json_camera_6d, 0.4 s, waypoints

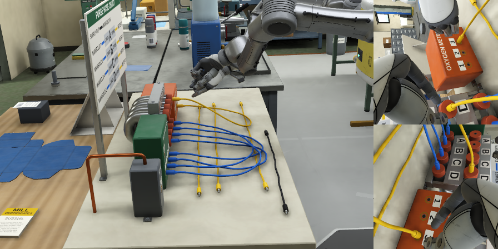R 40 -133 2006, -68 47 56, -43 36 -83, 7, tips 16 34 134, 17 67 135, 7 47 81, -11 43 71. L 30 -150 1788, -67 74 -2, 37 31 -87, 7, tips 16 -34 134, 17 -67 136, 7 -47 80, -10 -43 72. Base. Camera 724, -5 -93 -37
{"right": {"position": [0.040, -0.133, 2.006], "rotation": [0.593, 0.804, 0.044, -0.432, 0.363, -0.826], "gripper": 0.007, "thumb": [0.016, 0.034, 0.134], "index": [0.017, 0.067, 0.135], "middle": [0.007, 0.047, 0.081], "ring": [-0.011, 0.043, 0.071]}, "left": {"position": [0.030, -0.150, 1.788], "rotation": [0.642, 0.594, 0.485, 0.375, 0.308, -0.874], "gripper": 0.007, "thumb": [0.016, -0.034, 0.134], "index": [0.017, -0.067, 0.136], "middle": [0.007, -0.047, 0.080], "ring": [-0.010, -0.043, 0.072]}, "base": [0.000, 0.000, 0.000]}

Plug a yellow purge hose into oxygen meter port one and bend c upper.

{"right": {"position": [0.055, -0.140, 2.032], "rotation": [0.407, 0.901, -0.147, -0.788, 0.265, -0.556], "gripper": 0.007, "thumb": [0.016, 0.033, 0.134], "index": [0.016, 0.067, 0.135], "middle": [0.007, 0.047, 0.080], "ring": [-0.011, 0.043, 0.071]}, "left": {"position": [0.040, -0.082, 1.673], "rotation": [0.449, 0.541, 0.712, 0.744, 0.215, -0.632], "gripper": 0.007, "thumb": [0.016, -0.034, 0.134], "index": [0.017, -0.067, 0.135], "middle": [0.007, -0.047, 0.080], "ring": [-0.010, -0.043, 0.072]}, "base": [0.000, 0.000, 0.000]}
